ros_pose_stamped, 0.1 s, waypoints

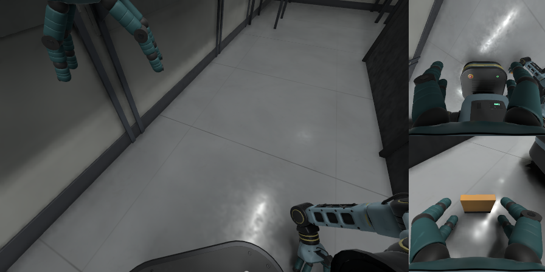R 74 -381 36, -84 4 -54, 4 100 2, 84, tips 18 -52 131, 19 49 131, -19 48 131, -19 -45 131. L 417 68 659, 0 0 -100, 0 -100 0, 112, tips 19 66 131, 19 -66 131, -19 -66 131, -19 66 131. Base. Head -11 49. Camera 128 -16 791, 65 -13 -75, -20 -98 0
right_pose: {position: {x: 0.0738, y: -0.3807, z: 0.0359}, orientation: {x: -0.013, y: -0.878, z: -0.018, w: 0.478}}
right_gripper: {position: 0.0841}
right_thumb: {thumb_x: 0.0184, thumb_y: -0.0517, thumb_z: 0.1307}
right_index: {index_x: 0.0186, index_y: 0.0485, index_z: 0.1313}
right_middle: {middle_x: -0.0186, middle_y: 0.0483, middle_z: 0.1311}
right_ring: {ring_x: -0.0186, ring_y: -0.0451, ring_z: 0.1311}
left_pose: {position: {x: 0.4174, y: 0.0680, z: 0.6592}, orientation: {x: -1.000, y: -0.001, z: 0.000, w: 0.000}}
left_gripper: {position: 0.1117}
left_thumb: {thumb_x: 0.0186, thumb_y: 0.0661, thumb_z: 0.1310}
left_index: {index_x: 0.0186, index_y: -0.0661, index_z: 0.1310}
left_middle: {middle_x: -0.0186, middle_y: -0.0661, middle_z: 0.1310}
left_ring: {ring_x: -0.0186, ring_y: 0.0661, ring_z: 0.1310}
base: {forward: 0.0000, left: 0.0000, turn_left: 0.000}
head: {pan: -0.201, tilt: 0.849}

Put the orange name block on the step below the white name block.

right_pose: {position: {x: 0.0736, y: -0.3806, z: 0.0358}, orientation: {x: -0.014, y: -0.881, z: -0.017, w: 0.472}}
right_gripper: {position: 0.0833}
right_thumb: {thumb_x: 0.0184, thumb_y: -0.0470, thumb_z: 0.1309}
right_index: {index_x: 0.0186, index_y: 0.0509, index_z: 0.1312}
right_middle: {middle_x: -0.0186, middle_y: 0.0498, middle_z: 0.1311}
right_ring: {ring_x: -0.0186, ring_y: -0.0457, ring_z: 0.1311}
left_pose: {position: {x: 0.4173, y: 0.0685, z: 0.6598}, orientation: {x: -1.000, y: -0.001, z: 0.000, w: 0.000}}
base: {forward: 0.0005, left: -0.0005, turn_left: 0.000}
head: {pan: -0.200, tilt: 0.847}
